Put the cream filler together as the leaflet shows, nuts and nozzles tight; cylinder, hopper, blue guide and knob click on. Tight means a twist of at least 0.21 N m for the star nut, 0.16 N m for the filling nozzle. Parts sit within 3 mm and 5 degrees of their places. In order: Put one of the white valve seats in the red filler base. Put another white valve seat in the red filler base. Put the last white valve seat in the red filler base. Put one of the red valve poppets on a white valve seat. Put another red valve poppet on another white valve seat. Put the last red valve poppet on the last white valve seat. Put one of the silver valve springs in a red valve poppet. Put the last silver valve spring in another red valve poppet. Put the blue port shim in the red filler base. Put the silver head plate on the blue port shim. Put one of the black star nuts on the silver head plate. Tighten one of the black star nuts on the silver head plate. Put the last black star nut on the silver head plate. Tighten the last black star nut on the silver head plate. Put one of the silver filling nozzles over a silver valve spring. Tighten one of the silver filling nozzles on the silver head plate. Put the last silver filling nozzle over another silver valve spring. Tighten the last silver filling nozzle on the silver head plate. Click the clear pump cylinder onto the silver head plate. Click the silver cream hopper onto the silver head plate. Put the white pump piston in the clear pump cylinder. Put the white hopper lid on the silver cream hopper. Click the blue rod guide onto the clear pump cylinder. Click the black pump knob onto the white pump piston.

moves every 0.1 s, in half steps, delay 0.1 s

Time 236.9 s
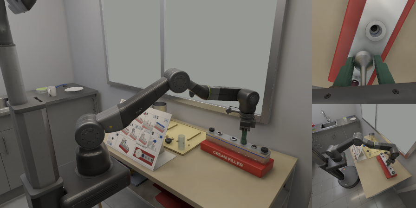C518 R610634500500600500542500591032e521549489

hold
R497496500500504500500
R497498500500526500500
R497498500501556499500
R497498500501586499500
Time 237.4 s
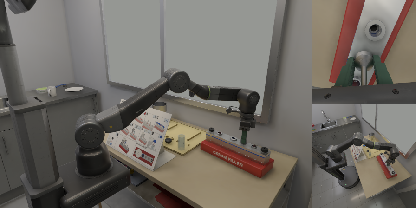C518 R610634500500600500553500585032e521549489

R497498500501606499500
R497498500501616499500
R497498500501618499500
R497498500501618499500
